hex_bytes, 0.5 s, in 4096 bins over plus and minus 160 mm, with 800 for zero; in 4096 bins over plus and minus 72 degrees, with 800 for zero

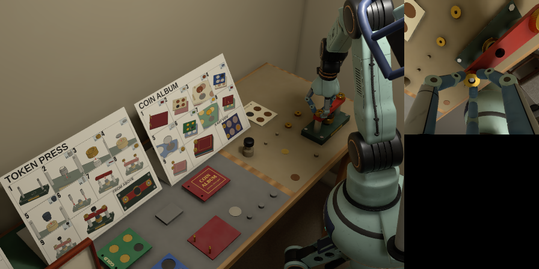R 417 1015 1322, 0 100 0, 89 0 -46, 25, tips 0 -21 145, 20 7 145, -15 13 145. Base. Camera 1132, 0 65 76, 100 0 0

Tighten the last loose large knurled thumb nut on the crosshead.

7F680180280280095FECF8008008007EE8177FF7E27E77FF800800800
